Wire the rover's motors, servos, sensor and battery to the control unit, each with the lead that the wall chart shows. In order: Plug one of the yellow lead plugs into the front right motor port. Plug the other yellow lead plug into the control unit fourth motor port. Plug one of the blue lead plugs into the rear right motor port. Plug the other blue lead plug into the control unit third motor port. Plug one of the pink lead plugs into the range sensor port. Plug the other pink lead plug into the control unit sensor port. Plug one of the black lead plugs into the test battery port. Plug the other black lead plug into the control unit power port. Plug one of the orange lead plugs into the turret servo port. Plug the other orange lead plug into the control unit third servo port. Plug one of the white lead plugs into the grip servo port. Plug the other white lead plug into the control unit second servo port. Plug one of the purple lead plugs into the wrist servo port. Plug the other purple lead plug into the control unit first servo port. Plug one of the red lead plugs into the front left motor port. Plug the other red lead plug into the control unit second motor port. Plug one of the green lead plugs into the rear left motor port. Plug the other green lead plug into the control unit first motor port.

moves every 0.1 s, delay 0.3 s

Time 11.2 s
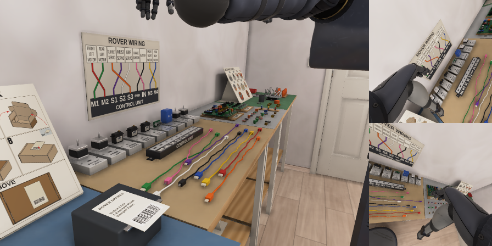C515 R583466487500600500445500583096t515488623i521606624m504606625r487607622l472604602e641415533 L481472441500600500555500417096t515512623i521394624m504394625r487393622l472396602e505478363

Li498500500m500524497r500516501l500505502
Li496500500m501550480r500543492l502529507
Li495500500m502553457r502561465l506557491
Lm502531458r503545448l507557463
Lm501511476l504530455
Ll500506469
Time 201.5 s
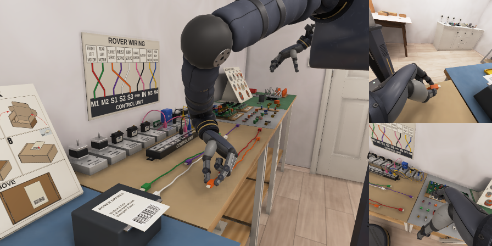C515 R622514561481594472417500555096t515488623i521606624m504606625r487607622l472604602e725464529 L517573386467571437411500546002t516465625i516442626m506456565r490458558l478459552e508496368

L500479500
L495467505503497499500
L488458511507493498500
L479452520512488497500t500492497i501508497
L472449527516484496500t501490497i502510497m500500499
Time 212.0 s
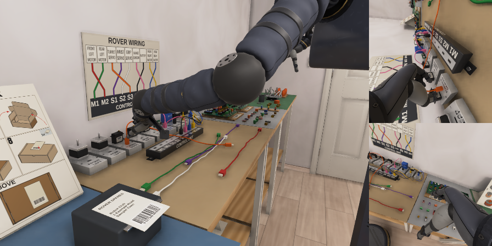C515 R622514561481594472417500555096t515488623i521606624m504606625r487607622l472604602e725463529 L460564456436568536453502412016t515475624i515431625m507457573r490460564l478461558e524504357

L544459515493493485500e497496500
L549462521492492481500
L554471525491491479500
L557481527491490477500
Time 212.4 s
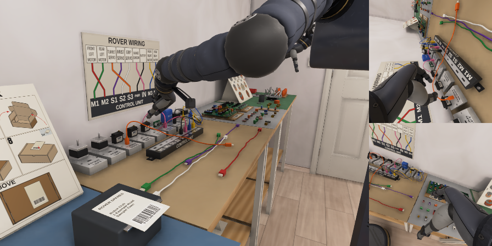C515 R623514561481594472417500555096t515488623i521606624m504606625r487607622l472604602e725463529 L479545456443577528457500410016t515475624i515431625m506457574r490460566l479461559e525497351

L557494527492490476500
L555506525494490476500e476503532
L552519522495490477500e494531532
L551530521496491478500
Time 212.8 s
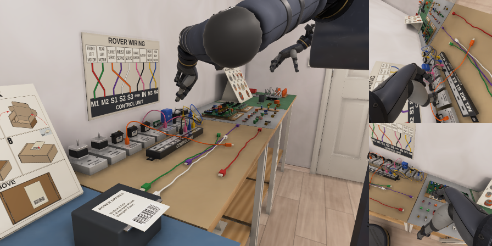C515 R622514561481594472417500555096t515488623i521606624m504606625r487607622l472604602e725463529 L503535466467594511469500405016t515475624i515431625m506457574r490460566l479461560e512492361

L548541520497493480500
L544548517498494483500
L536551513498495486500
L526550509499496490500
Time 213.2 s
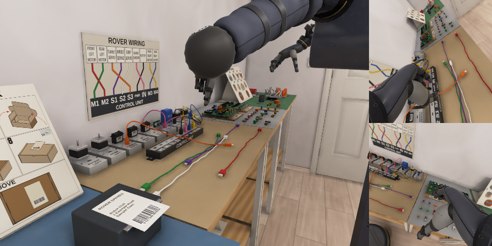C515 R622514561481594472417500555096t515488623i521606624m504606625r487607622l472604602e725463529 L526544474498600500482500402016t515475624i515431625m506457574r490460566l479461560e514508374

L515543505499497494500
L506534501
L501522500
L500510500
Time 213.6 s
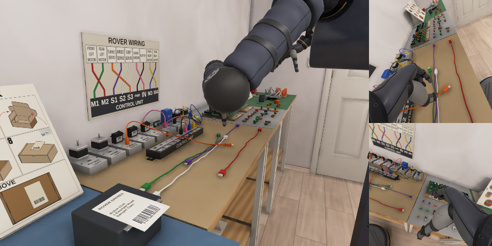C515 R622514561481594472417500555096t515488623i521606624m504606625r487607622l472604602e725463529 L540565479516599498489500401016t515475624i515431625m506457574r490460566l479461560e524521378

L500502500
hold
hold
hold
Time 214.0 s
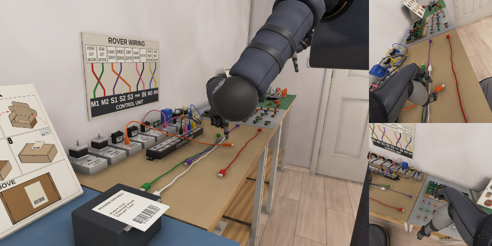C515 R622514561481594472417500555096t515488623i521606624m504606625r487607622l472604602e725463529 L541573480517598497490499401016t515475624i515431625m506457574r490460566l479461560e525523378

hold
hold
L499499500
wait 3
L499503501500499492500
L498506501500497483500
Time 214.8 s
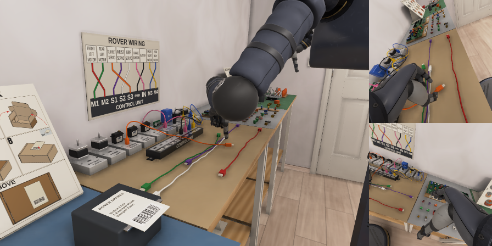C515 R622514561481594472417500555096t515488623i521606624m504606625r487607622l472604602e725463529 L541573480517599498490499401016t515475624i515431625m506457574r490460566l479461560e525523377

L496509501499495476500e501502503
L495511501499494472500e505507506
L496512502499494473500
L497513501499495476500
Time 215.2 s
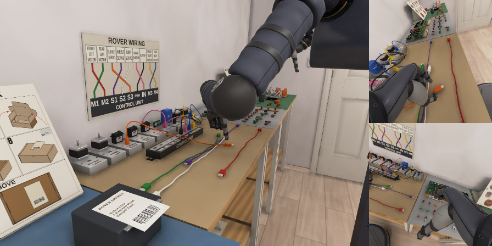C515 R622514561481594472417500555096t515488623i521606624m504606625r487607622l472604602e725463529 L541575480533595498492500400016t515475624i515431625m506457574r490460566l479461560e524522378

L500515500500496482500
L501517500500497489500
L501512500500499495500
L501504500500500498500
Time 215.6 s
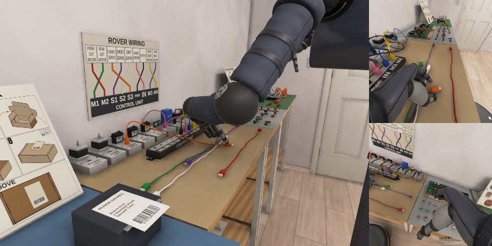C515 R622514561481594472417500555096t515488623i521606624m504606625r487607622l472604602e725463529 L541579480565576500500500400016t515475624i515431625m506457574r490460566l479461560e527526381

hold
Li500501500
hold
hold
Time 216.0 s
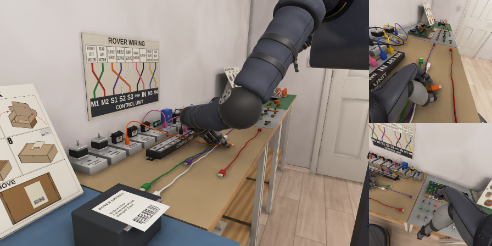C515 R622514561481594472417500555096t515488623i521606624m504606625r487607622l472604602e725463529 L541583481571571502502500400016t516475624i515431625m506457574r490460566l479461560e530529383

Lt499496500i500505500
hold
Lt499496500i500506500
Lt499496500i500506500
Lt499496500i500506500
Lt499496500i500506500
Lt499496500i501506500
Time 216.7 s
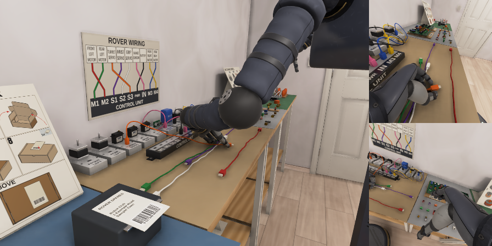C515 R622514561481594472417500555096t515488623i521606624m504606625r487607622l472604602e725463529 L542583480570571501502500400010t516471624i515436626m506457574r490460566l479461560e530529383

Lt499495500i501506500
Lt499496499i501505498
Lt500491497i502510496m500500498r500500498l500500498
L500501500t500486495i502514494m500500497r500500497
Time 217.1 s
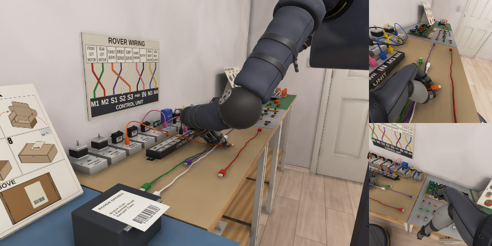C515 R622514561481594472417500555096t515488623i521606624m504606625r487607622l472604602e725463529 L541583480570571501502500400004t516468625i516442626m506457574r490460566l479461560e530529383

Lt500487496i502512496m500500497l501500497
Lt500489496i502510496m500500497r500500497
Lt500488496i502512495m500500497r500500497l501499497
Lt500490497i501510496m500500497r500500497
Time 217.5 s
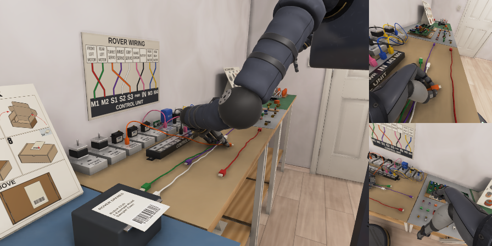C515 R622514561481594472417500555096t515488623i521606624m504606625r487607622l472604602e725463529 L541583480570571501502500400002t516467625i516444626m506457572r490460564l479461558e530529383

Lt499494498i500506498m500500497r500500497l500500498
Lm500500497l500500498
Li501506498m500500497r499499498l500499498
Lm500499498
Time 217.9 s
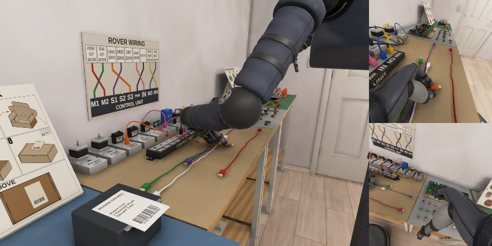C515 R622514561481594472417500555096t515488623i521606624m504606625r487607622l472604602e725463529 L541583480570571501502500400002t516467624i516444625m506456568r491460561l479460555e530529383

L500499500
L500496500
L500491500
L499484500
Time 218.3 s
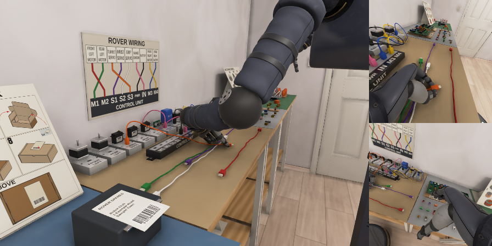C515 R622514561481594472417500555096t515488623i521606624m504606625r487607622l472604602e725463529 L541583480570571501502500400003t516468624i516444625m506456565r490459558l479459553e530529383

L499476500
L500478499
L500489499
Lt502493498r500499500
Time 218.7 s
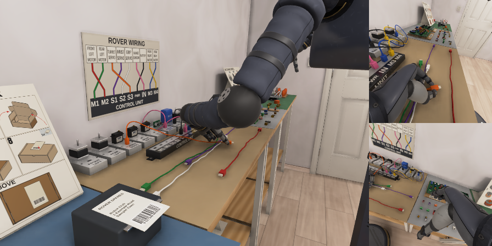C515 R622514561481594472417500555096t515488623i521606624m504606625r487607622l472604602e725463529 L541579481570571501502500400003t515467624i516444625m506455565r490459558l479459552e529528382

hold
hold
L501488500
L499475500500500501500
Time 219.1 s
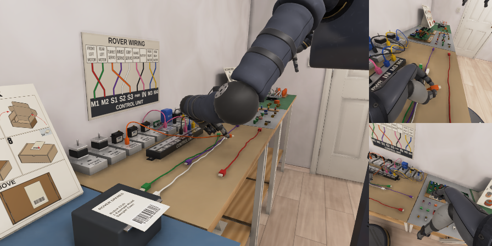C515 R622514561481594472417500555096t515488623i521606624m504606625r487607622l472604602e725463529 L541574480570571501502500400003t515467624i516444625m506455565r490459558l479459552e527526381

L492464501501502508500
L485458503502505516500i501507498
L477455505502508524500t500491498i501508497r500499499
L473457506503509530500t501490498i502510497m500500499l500499499
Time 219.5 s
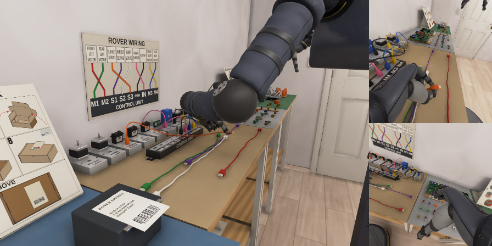C515 R622514561481594472417500555096t515488623i521606624m504606625r487607622l472604602e725463529 L541567480569572501502500400003t516467624i516444626m506455565r490459558l479459552e523522379

L471462505504510532500t501489497i502511496r500499498
L471468504504510532500t501493498i501507498m500500498
L471475504506509532500t501494498i501506498m500500499
L471482504508509532500m500500501r500500501l500501501
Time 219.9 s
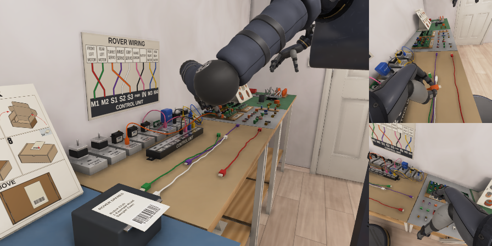C515 R622514561481594472417500555096t515488623i521606624m504606625r487607622l472604602e725463529 L531551482543590499492502400003t516467624i516444626m506455565r490458558l479459552e514513380

L470491504510509532500
L470499503511508531500
L470508502512508531500i501507497
L470516502513509530500
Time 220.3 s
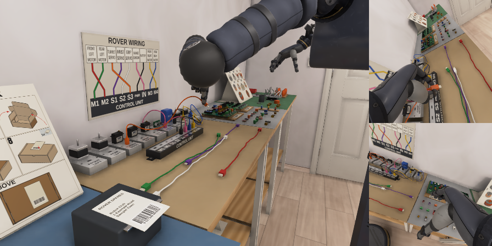C515 R622514561481594472417500555096t515488623i521606624m504606625r487607622l472604602e725463529 L515540484491599506475504403003t516467624i516443626m506455564r490458557l478459552e507504380

L471530502513508528500t501492498i501509497
L474542502512507525500t501490497i501510497m500500499r500500499l500499499
L485548501507505516500t501489497i501511497
L494547500503502507500t501487496i502512495m500500499
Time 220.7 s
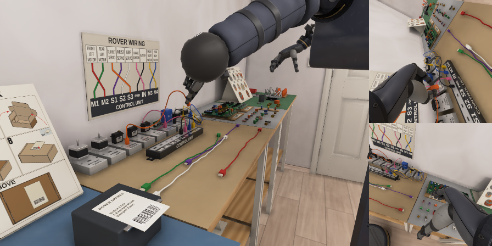C515 R622514561481594472417500555096t515488623i521606624m504606625r487607622l472604602e725463529 L502543486456586524462506408003t516467624i517444625m506455565r490458558l478459552e509502374

L499539500t501486496i502514495m500500499r499499499
L501530499t501490498i502509497
L501518500t501494498i501505498
L500509500i501506498m500500501r500500501
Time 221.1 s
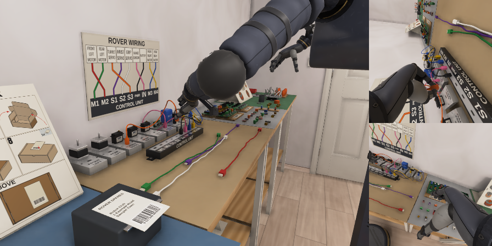C515 R622514561481594472417500555096t515488623i521606624m504606625r487607622l472604602e725463529 L494563487438570537454506411002t516467624i516444625m506455564r490458557l478458551e519513372

L500503500r500501501l501501501
hold
hold
hold
